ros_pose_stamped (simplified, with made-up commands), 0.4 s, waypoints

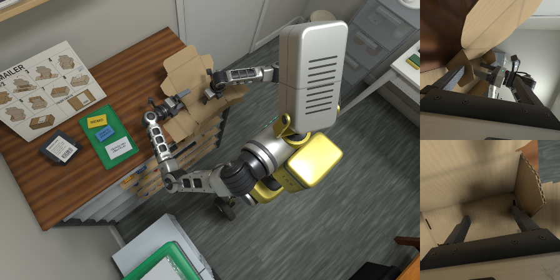R 459 -59 876, 18 -1 -98, -3 -100 0, 90. L 499 90 973, 8 -95 -29, -15 -30 94, 110. Base. Camera 27 400 1921, 23 -26 -94, -66 -75 5
right_pose: {position: {x: 0.4586, y: -0.0588, z: 0.8763}, orientation: {x: 0.996, y: -0.015, z: 0.092, w: 0.001}}
right_gripper: {position: 0.0900}
left_pose: {position: {x: 0.4987, y: 0.0899, z: 0.9726}, orientation: {x: 0.803, y: -0.039, z: 0.076, w: 0.589}}
left_gripper: {position: 0.1098}
base: {forward: 0.0000, left: 0.0000, turn_left: 0.000}

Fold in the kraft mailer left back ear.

right_pose: {position: {x: 0.4586, y: -0.0598, z: 0.8664}, orientation: {x: 0.996, y: -0.015, z: 0.089, w: -0.001}}
left_pose: {position: {x: 0.5085, y: 0.0584, z: 0.9540}, orientation: {x: 0.768, y: -0.034, z: 0.078, w: 0.635}}
base: {forward: -0.0001, left: 0.0000, turn_left: 0.000}
